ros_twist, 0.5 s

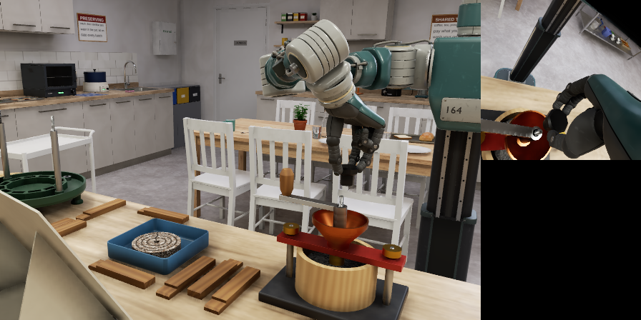R 506 -177 1170, -2 -1 -100, -88 47 1, 30, tips 15 25 124, 24 69 125, 6 70 125, -10 43 56, -22 41 51. Base. Camera 1236 -16 1357, -86 -44 -24, -46 89 1

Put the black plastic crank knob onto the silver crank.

twist: {linear: {x: 0.012, y: -0.002, z: -0.013}, angular: {x: 0.01, y: 0.01, z: 0.31}}
gripper: {position: 0.015}
thumb: {thumb_x: 0.000, thumb_y: 0.000, thumb_z: 0.000}
index: {index_x: 0.000, index_y: 0.000, index_z: 0.000}
middle: {middle_x: 0.000, middle_y: 0.000, middle_z: 0.000}
ring: {ring_x: 0.000, ring_y: 0.000, ring_z: 0.000}
little: {little_x: 0.000, little_y: 0.000, little_z: 0.000}
cmd_vel: {linear: {x: 0.000, y: 0.000}, angular: {z: 0.000}}
